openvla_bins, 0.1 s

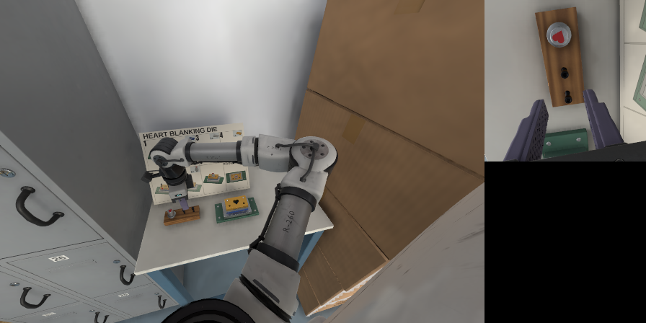R -208 143 584, -2 75 66, -32 -63 71, 38. Base. Camera 575, 0 -78 -63

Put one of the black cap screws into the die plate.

125 131 130 126 121 122 74 128 128 128
